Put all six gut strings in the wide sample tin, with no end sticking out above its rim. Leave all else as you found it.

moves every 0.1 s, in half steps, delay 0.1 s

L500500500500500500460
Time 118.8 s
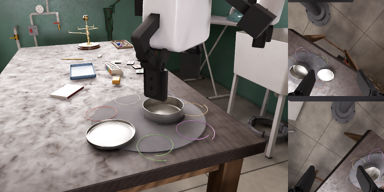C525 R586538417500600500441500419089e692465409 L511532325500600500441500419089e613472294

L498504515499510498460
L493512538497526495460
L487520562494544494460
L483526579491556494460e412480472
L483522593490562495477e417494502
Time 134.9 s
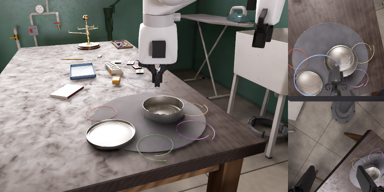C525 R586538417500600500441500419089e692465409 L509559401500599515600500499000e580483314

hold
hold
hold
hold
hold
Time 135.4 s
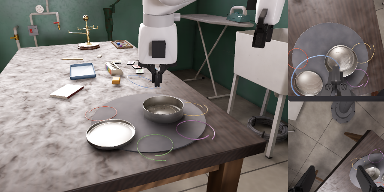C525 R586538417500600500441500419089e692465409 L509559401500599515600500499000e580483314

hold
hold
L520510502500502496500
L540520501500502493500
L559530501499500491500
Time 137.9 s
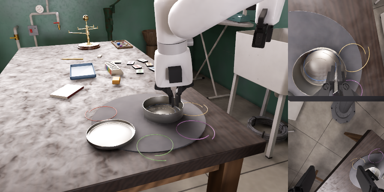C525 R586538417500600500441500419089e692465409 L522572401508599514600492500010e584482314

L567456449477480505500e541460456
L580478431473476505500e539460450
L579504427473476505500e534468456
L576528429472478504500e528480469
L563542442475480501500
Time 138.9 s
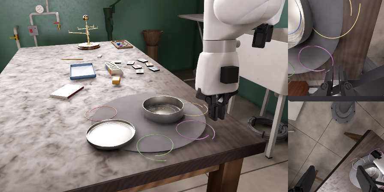C525 R586538417500600500441500419089e692465409 L547575380504599486596501528012e595474303

hold
hold
L496512498
L491524494500502500500
L492530491499502498500
L494524494
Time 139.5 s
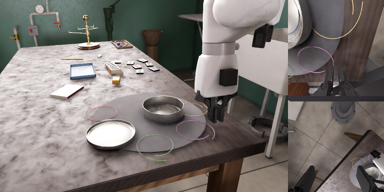C525 R586538417500600500441500419089e692465409 L546578379504599485596500528012e595475305

L497520499
L500520500
hold
L500504500
hold
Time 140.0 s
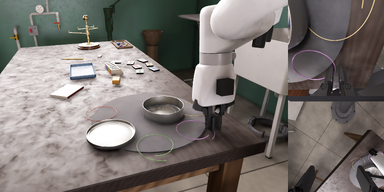C525 R586538417500600500441500419089e692465409 L545582379504599485596500527012e595476306

L500502500500500500494
L500502500500500500494
L500504500500500500494
L503502501500502500495
L502490499
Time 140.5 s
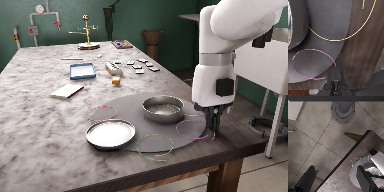C525 R586538417500600500441500419089e692465409 L545582379504599486596500527001e595476306

L499470498500500500500
L490442499500492500500e490484476
L482422497500480500500
L474412493500470500500
L463412490500464500500
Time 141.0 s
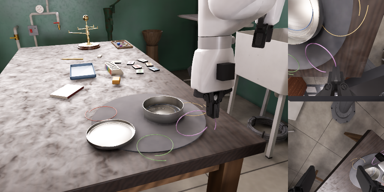C525 R586538417500600500441500419089e692465409 L542567378505599487592500538001e594473301

L448424488499462498500
L430438487499462498500
L416460486499462498500e475512520
L410486488500462500500e469520533
L411504497498464501500e468530546
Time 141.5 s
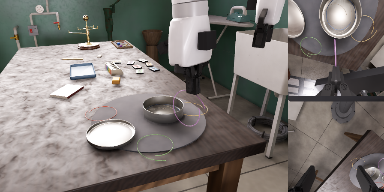C525 R586538417500600500441500419089e692465409 L524554374510599489575500567000e589474303

L419512510500466500500e466540554
L436510533500468500500e464546556
L456508554500468500500e463552554
L486506572500468500500e469550548
L510508576500470500500
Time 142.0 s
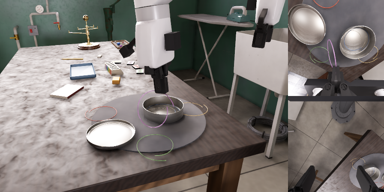C525 R586538417500600500441500419089e692465409 L510556382512599492555500584000e581484314

L517508565500474500500
L520506551502480499500
L512506530503486501500
L506504513
L502500503500498500500
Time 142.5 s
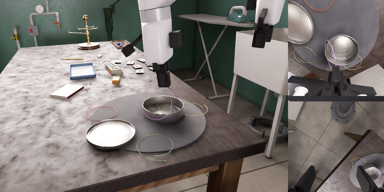C525 R586538417500600500441500419089e692465409 L514558395514599494538500593000e578492322

hold
hold
L500500500
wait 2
L509506522
L517516546
L527528566
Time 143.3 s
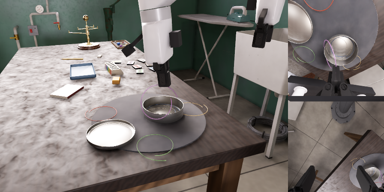C525 R586538417500600500441500419089e692465409 L515558398514599494538500593000e577495324

L524534565
L517540550
L515550531
L500550507
L495546496e507496500
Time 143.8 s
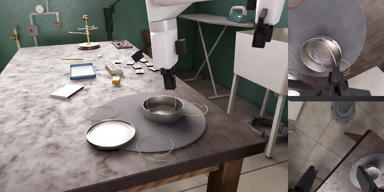C525 R586538417500600500441500419089e692465409 L519567410514599494538500593000e575504329

L496540490
L495532489
L499520494
hold
hold
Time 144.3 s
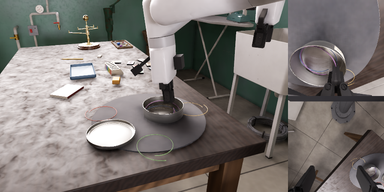C525 R586538417500600500441500419089e692465409 L519576408514599494538500593000e576504330

hold
L500500500500500500510
L500500500500500500507
hold
hold
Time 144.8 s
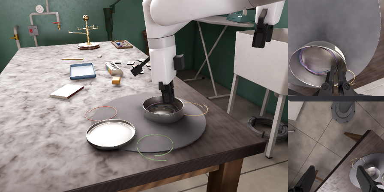C525 R586538417500600500441500419089e692465409 L518576408514599494538500593006e576504329

L497488499
L494468494
L476452491502502503507
L452448487503502508500
L427464482505504511500
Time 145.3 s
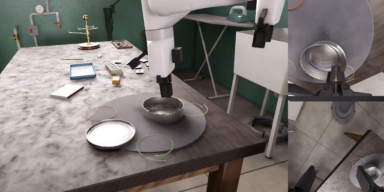C525 R586538417500600500441500419089e692465409 L514568407512599495539500592012e575502328

L410480476505504511500
L403494473505506511500
L400502473506506513500
L400502473506504513500
L399500474507504512500
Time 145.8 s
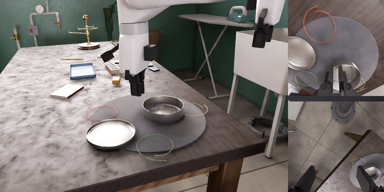C525 R586538417500600500441500419089e692465409 L493566401502600499542500591012e568505327

L400506473507504512500
L403508473507506512500
L408514477506506513500e454524484
L412528477506504513500
L431540480506502510500
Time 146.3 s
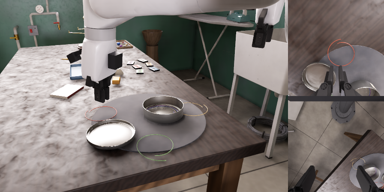C525 R586538417500600500441500419089e692465409 L468568394491600504546500589012e556511324

L457538491505504508500
L476526496
L490514499
hold
hold
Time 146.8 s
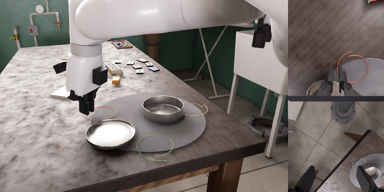C525 R586538417500600500441500419089e692465409 L459575391487599507548500588012e552515322

hold
L502500499
hold
hold
hold
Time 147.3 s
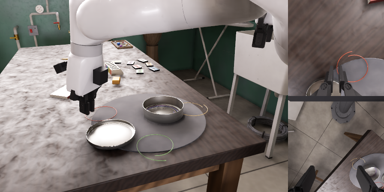C525 R586538417500600500441500419089e692465409 L460575391487599507548500588012e553514323

L496500505501516502500
L490500511502532503500
L488502515504540502500
L490502514504542502500
L490500514505542504500
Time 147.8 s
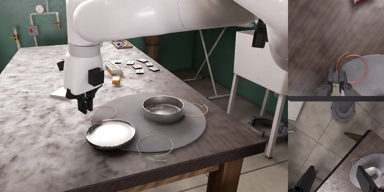C525 R586538417500600500441500419089e692465409 L458575394488599512568500573012e550516321

L489498512505538504500
L494500509502524503500
L497502502501510502500
hold
hold
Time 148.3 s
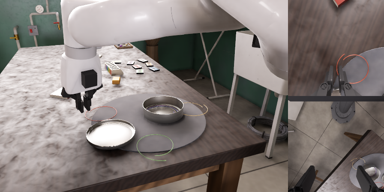C525 R586538417500600500441500419089e692465409 L456574396488598516581500559012e549517320

hold
hold
hold
L500518500499500498500
L498532501
L499542498
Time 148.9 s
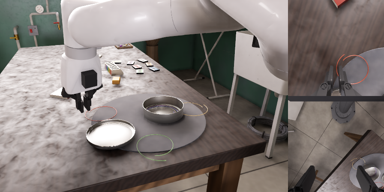C525 R586538417500600500441500419089e692465409 L456576396488598516581500559012e548518320

L498530501
L498514501
L500506500
hold
L500504500500500500488
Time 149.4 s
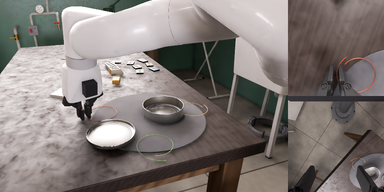C525 R586538417500600500441500419089e692465409 L456581396488598516581500559012e548520321

hold
hold
L502502499
L502498499
L503480501
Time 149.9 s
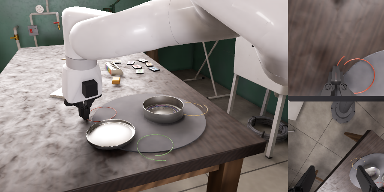C525 R586538417500600500441500419089e692465409 L456582395488598516581500559000e549520321

L503458505500498500500
L508428509502488503500
L515418512502476503500
L529418520504468502500
L536422524504464502500
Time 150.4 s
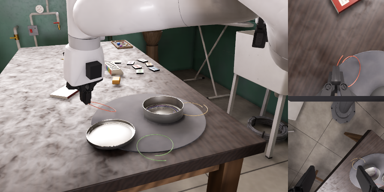C525 R586538417500600500441500419089e692465409 L458568398485598516574500568000e551515321

L554436534503462501500
L567454543500462500500e532482513
L576476547499462498500
L577486548499464498500
L583496550501464497500
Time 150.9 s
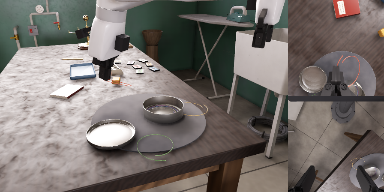C525 R586538417500600500441500419089e692465409 L473555407480597512547499588000e560509324

L583500550500462500500
L580502545502464499500
L580504545502466499500
L576508531499466498500
L577508518495468496500
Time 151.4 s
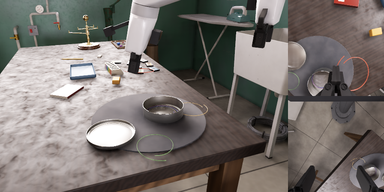C525 R586538417500600500441500419089e692465409 L496556420479598506514497599000e571510331

L569504490495468496500
L556502461496468498500e575444491
L540502440497470499500
L527506434497472499500
L515510441499476498500
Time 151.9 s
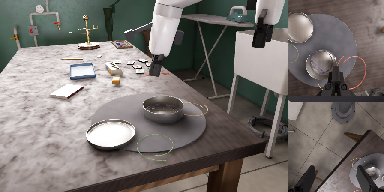C525 R586538417500600500441500419089e692465409 L508557412480598498489500599000e585501330

L511506458500482500500
L506502475
hold
hold
hold
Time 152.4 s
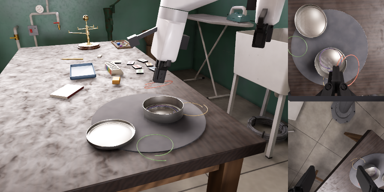C525 R586538417500600500441500419089e692465409 L510558405480598496479500598000e593495326

hold
hold
hold
hold
hold
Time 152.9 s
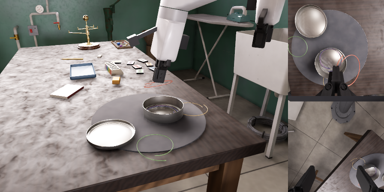C525 R586538417500600500441500419089e692465409 L510558405480598496479500598000e592495326

hold
hold
L505506478
L511514453
L514522432
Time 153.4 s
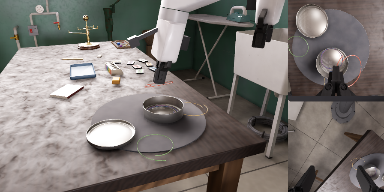C525 R586538417500600500441500419089e692465409 L511559400480598496479500598000e596492324

L518530430e536458459
L514540444e524470471
L508546467
L504552488
L501548502
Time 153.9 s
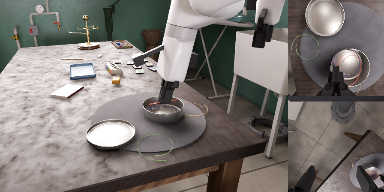C525 R586538417500600500441500419089e692465409 L514569389481598496479500598000e601486319

L497540511
L496532512
L498518508
L499508503
hold
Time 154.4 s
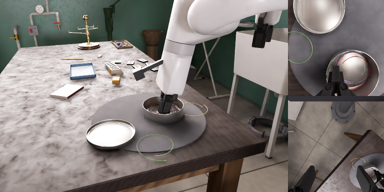C525 R586538417500600500441500419089e692465409 L514576391480598496479500598000e601490322

hold
L500500500
L500500500500500500510
L500500500500500500508
L500500500
hold
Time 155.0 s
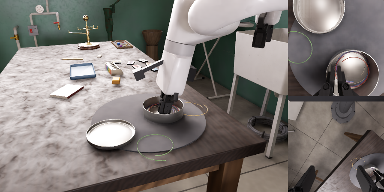C525 R586538417500600500441500419089e692465409 L514576391480598496479500598006e601490322

L500488500
L497466499499502498500
L491448482501516494506
L481448446500534486500
L469464413502548480500e457440435
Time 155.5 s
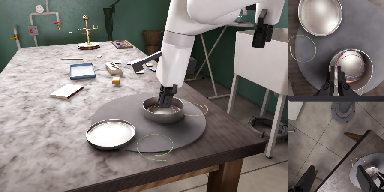C525 R586538417500600500441500419089e692465409 L513569388483598497487500599011e600487320

L466482401500554477500e451448436
L469498397497558476500e451464448
L467504398495558477500e455478462
L466514401493554478500e458490479
L469528409492552479500e462502496
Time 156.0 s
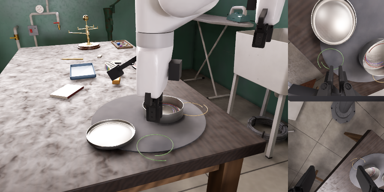C525 R586538417500600500441500419089e692465409 L504566363502600499535500594012e589476306

L477540429489546483500e466510510
L484540451493536488500
L491528478496522493500
L498516489
hold
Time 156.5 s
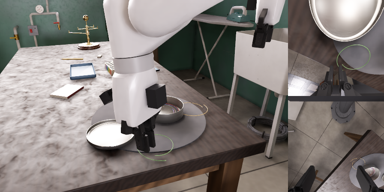C525 R586538417500600500441500419089e692465409 L500575349512599491562500578012e582478307

hold
hold
hold
hold
L499518503500502500500
L500534504500504500500
